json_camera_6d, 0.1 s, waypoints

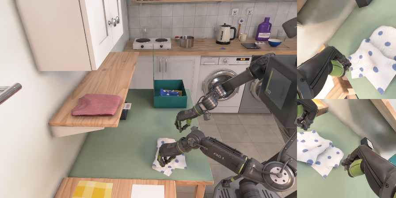R 180 171 1099, -13 84 52, -98 -18 4, 0, tips 11 43 120, 22 48 125, 4 51 126, -12 51 122, -28 53 109. L 85 298 950, -9 86 50, 92 26 -29, 0, tips 12 -43 122, 22 -49 125, 4 -51 126, -13 -51 121, -28 -53 109. Base. Camera 1625, -3 -86 -51
{"right": {"position": [0.180, 0.171, 1.099], "rotation": [-0.133, 0.503, -0.854, -0.982, -0.184, 0.045], "gripper": 0.000, "thumb": [0.011, 0.043, 0.120], "index": [0.022, 0.048, 0.125], "middle": [0.004, 0.051, 0.126], "ring": [-0.012, 0.051, 0.122], "little": [-0.028, 0.053, 0.109]}, "left": {"position": [0.085, 0.298, 0.950], "rotation": [0.381, -0.439, 0.814, 0.921, 0.261, -0.290], "gripper": 0.000, "thumb": [0.012, -0.043, 0.122], "index": [0.022, -0.049, 0.125], "middle": [0.004, -0.051, 0.126], "ring": [-0.013, -0.051, 0.121], "little": [-0.028, -0.053, 0.109]}, "base": [0.000, 0.000, 0.000]}

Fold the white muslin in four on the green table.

{"right": {"position": [0.184, 0.206, 1.087], "rotation": [-0.208, 0.494, -0.844, -0.973, -0.189, 0.129], "gripper": 0.000, "thumb": [0.010, 0.043, 0.120], "index": [0.022, 0.047, 0.125], "middle": [0.004, 0.050, 0.125], "ring": [-0.012, 0.051, 0.122], "little": [-0.028, 0.053, 0.109]}, "left": {"position": [0.083, 0.307, 0.955], "rotation": [0.381, -0.437, 0.815, 0.921, 0.263, -0.289], "gripper": 0.000, "thumb": [0.011, -0.043, 0.122], "index": [0.022, -0.048, 0.125], "middle": [0.004, -0.049, 0.125], "ring": [-0.013, -0.051, 0.121], "little": [-0.028, -0.053, 0.109]}, "base": [0.000, 0.000, 0.000]}
